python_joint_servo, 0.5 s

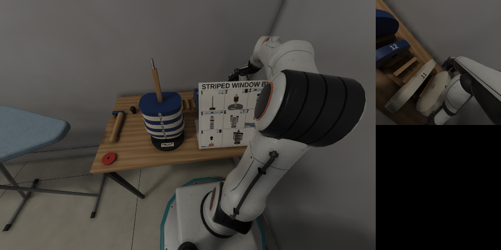R joints 27 8 94 -4 54 -56, 613 -245 87, -8 -22 -97, 99 9 -11, 136, tips 21 -40 161, 30 172 160, 6 173 161, -18 173 156, -41 168 129. Torso joints 195. Base. Camera 18 146 538, 64 -8 -76, -13 -99 0
arm.servo_j([0.464, 0.139, 1.649, -0.065, 0.936, -0.974])
arm.gripper.move(0.136)
arm.move_thumb(0.021, -0.040, 0.161)
arm.move_index(0.030, 0.172, 0.160)
arm.move_middle(0.006, 0.173, 0.161)
arm.move_ring(-0.018, 0.173, 0.156)
arm.move_little(-0.041, 0.168, 0.129)
torso.move(0.195)
base.move(0.000, 0.000, 0.000)

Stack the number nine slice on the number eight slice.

arm.servo_j([0.464, 0.146, 1.703, -0.028, 0.859, -0.971])
arm.move_ring(-0.018, 0.174, 0.156)
arm.move_little(-0.041, 0.169, 0.129)
